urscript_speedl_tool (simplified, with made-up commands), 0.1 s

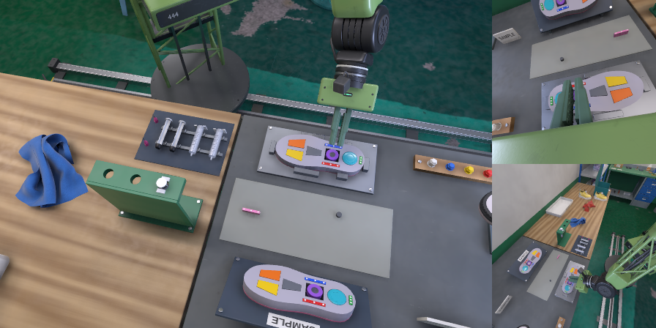R 160 637 342, -18 61 -77, -97 1 23, 6. Base. Camera 723, -5 90 43, 100 5 0

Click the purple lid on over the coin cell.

speedl(in_tool([0.068, 0.029, -0.131, 0.00, 0.00, 0.00]), a=5)
rq_move(155)
set_base([0.000, 0.000, 0.00])
